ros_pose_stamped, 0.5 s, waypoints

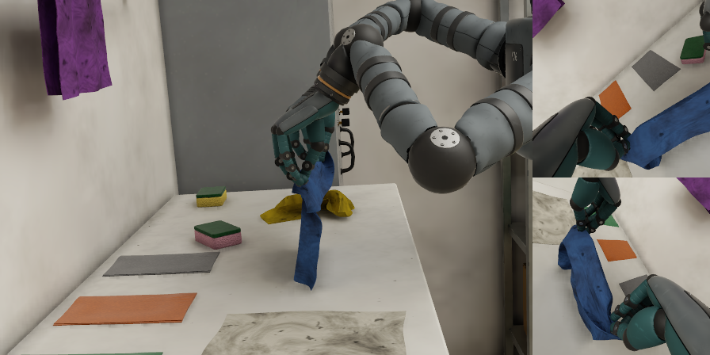R 453 -73 182, 0 0 -100, 81 59 0, 0, tips 15 37 124, 21 51 126, 2 50 125, -12 47 122, -28 49 109. L 466 114 184, 0 1 -100, -100 5 0, 0, tips 16 -44 122, 22 -53 126, 5 -43 122, -12 -47 122, -28 -49 109. Camera 379 1201 401, 13 -97 -19, -99 -11 -8
right_pose: {position: {x: 0.4526, y: -0.0725, z: 0.1821}, orientation: {x: 0.452, y: 0.892, z: -0.001, w: 0.002}}
right_gripper: {position: 0.0000}
right_thumb: {thumb_x: 0.0149, thumb_y: 0.0367, thumb_z: 0.1242}
right_index: {index_x: 0.0211, index_y: 0.0511, index_z: 0.1259}
right_middle: {middle_x: 0.0016, middle_y: 0.0504, middle_z: 0.1251}
right_ring: {ring_x: -0.0122, ring_y: 0.0465, ring_z: 0.1220}
right_little: {little_x: -0.0280, little_y: 0.0494, little_z: 0.1093}
left_pose: {position: {x: 0.4659, y: 0.1140, z: 0.1840}, orientation: {x: -0.688, y: 0.726, z: 0.001, w: 0.004}}
left_gripper: {position: 0.0000}
left_thumb: {thumb_x: 0.0155, thumb_y: -0.0439, thumb_z: 0.1222}
left_index: {index_x: 0.0225, index_y: -0.0531, index_z: 0.1264}
left_middle: {middle_x: 0.0052, middle_y: -0.0429, middle_z: 0.1216}
left_ring: {ring_x: -0.0122, ring_y: -0.0465, ring_z: 0.1216}
left_little: {little_x: -0.0275, little_y: -0.0488, little_z: 0.1094}

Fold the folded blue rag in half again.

right_pose: {position: {x: 0.5123, y: -0.0698, z: 0.2374}, orientation: {x: 0.452, y: 0.892, z: -0.001, w: 0.003}}
right_thumb: {thumb_x: 0.0213, thumb_y: 0.0800, thumb_z: 0.0990}
right_index: {index_x: 0.0185, index_y: 0.0243, index_z: 0.1119}
right_middle: {middle_x: 0.0054, middle_y: 0.0385, middle_z: 0.1188}
left_pose: {position: {x: 0.5258, y: 0.1166, z: 0.2386}, orientation: {x: -0.687, y: 0.726, z: -0.001, w: 0.004}}
left_thumb: {thumb_x: 0.0214, thumb_y: -0.0787, thumb_z: 0.0996}
left_index: {index_x: 0.0179, index_y: -0.0259, index_z: 0.1123}
left_middle: {middle_x: 0.0049, middle_y: -0.0383, middle_z: 0.1184}
left_little: {little_x: -0.0276, little_y: -0.0487, little_z: 0.1094}
